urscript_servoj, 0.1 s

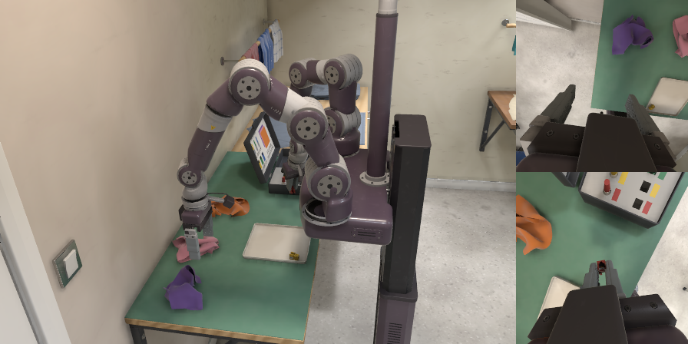R joints 36 -2 91 91 16 -21 3, 257 -357 128, 21 -27 -94, -82 -57 -1, 16. L joints 14 19 21 112 0 29 -14, 391 268 291, 0 0 -100, 0 -100 0, 94. Torso joints 912. Base. Camera -45 1204 1040, 24 -85 -47, -97 -24 -6
servoj([0.6234, -0.0282, 1.5940, 1.5935, 0.2843, -0.3649, 0.0558]) # right
rq_move(211) # right
servoj([0.2363, 0.3273, 0.3619, 1.9505, 0.0017, 0.5024, -0.2378]) # left
rq_move(0) # left
set_torso([0.912])
set_base([0.000, 0.000, 0.0000])

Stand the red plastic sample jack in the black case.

servoj([0.6360, 0.0563, 1.5435, 1.6089, 0.3821, -0.5105, 0.0711]) # right
rq_move(227) # right
servoj([0.2359, 0.3185, 0.3680, 1.9459, 0.0005, 0.5103, -0.2364]) # left
set_torso([0.910])
